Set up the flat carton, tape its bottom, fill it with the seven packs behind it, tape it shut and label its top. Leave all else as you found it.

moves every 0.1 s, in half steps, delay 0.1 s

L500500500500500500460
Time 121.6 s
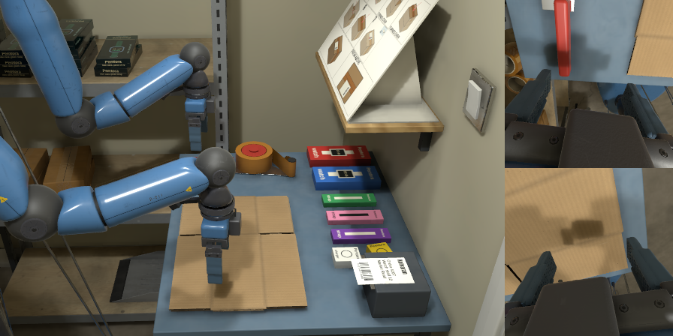C532 R483688458500600500491500400094e407636432 L465676568500600500492500400094e396643535

R505498482502500499500 L516504483498500501460
R517494456504500501500 L542510457496500501460
R527490431506500500500 L567514434492500500500
R533488414508500500500 L583518417490500501460
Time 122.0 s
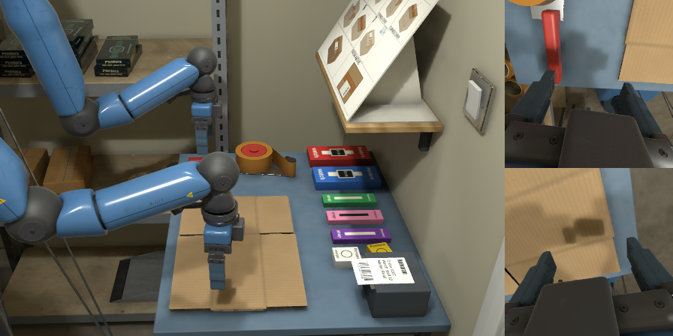C532 R485687451500600502491502400094e408636430 L471677562500600498492498400077e399642535

R535488406510500499500 L591520409490500501460
R538488403510500499500 L595520406490500501460
R536486403508500500500 L593518406487500499460
R535486406508500498500 L589518409487500499500
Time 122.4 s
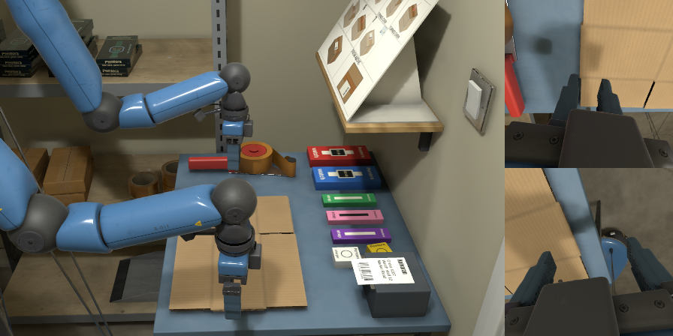C532 R493685430500600510491510401094e413635423 L491682541498600490492490401020e412639534

R531486415508500498500 L581516418489500499500
R526488427506500498500 L569512427491500498500
R516492450504500499500 L547506452
R505496480 L520502480498500499500
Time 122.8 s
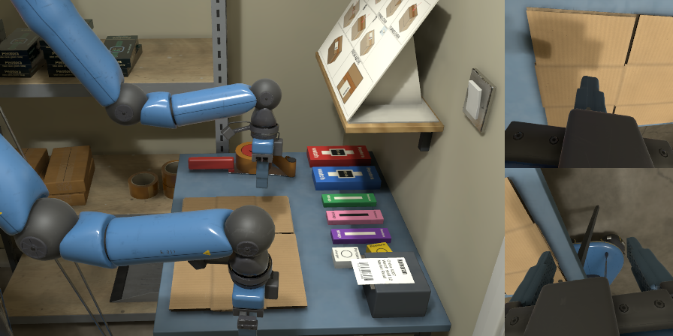C532 R500682413501599516492516402094e419631415 L507686524498599484492483402000e428632531

R499498498
hold
hold
hold
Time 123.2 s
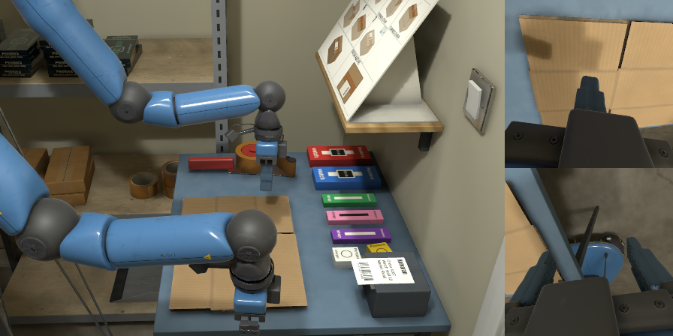C532 R500682412501599516492516402094e420630414 L509686523498599483492483402000e430631530

B499501502
B492505511
B481513526
B472518538
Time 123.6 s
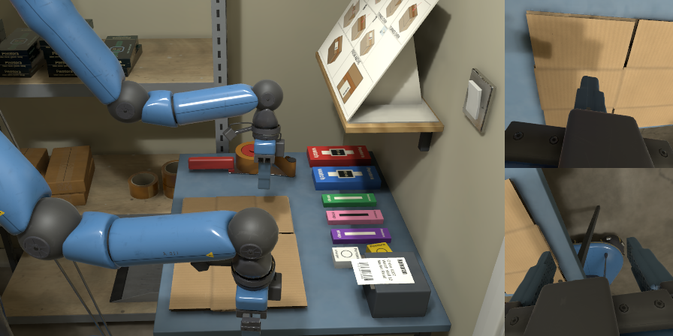C532 R500683416500599516494516402094e420630416 L506686528498599483494483402000e428631532

B470520541
B476516533
B487509518
hold
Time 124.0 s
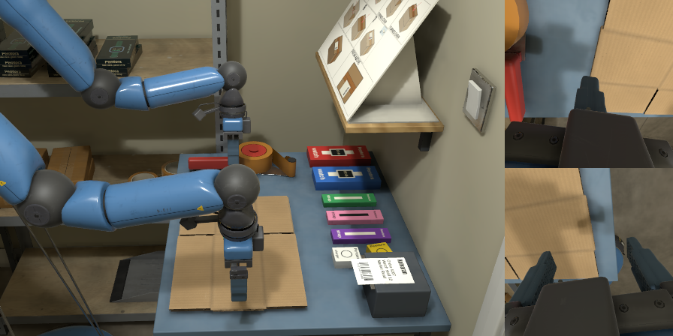C532 R492680443500599515505515401094e415630431 L486685554501598482504482402000e410631548

hold
hold
hold
hold
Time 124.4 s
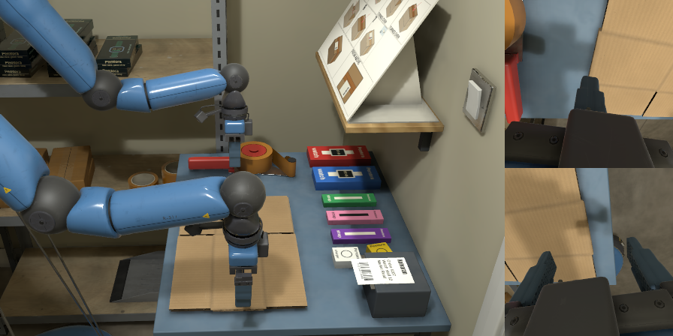C532 R495683439499599516505516401094e415630432 L489686551500599483505483401000e409631549

hold
hold
hold
hold
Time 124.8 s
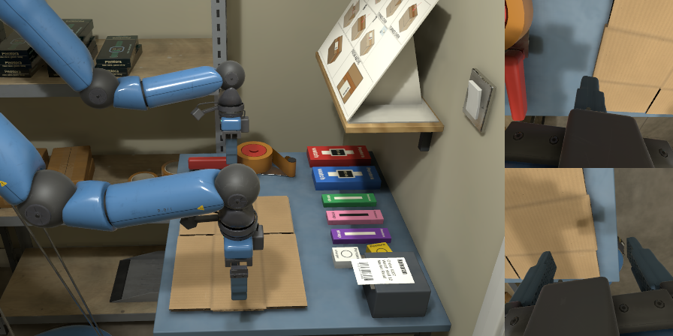C532 R493681442499599516505516401094e415630433 L487686554501598483505483402000e408631549

hold
R499504502e500506500 L499506502e500506500
R497518503e500522500 L497520503e500522500
R497534503e500536500 L497536503e500536500
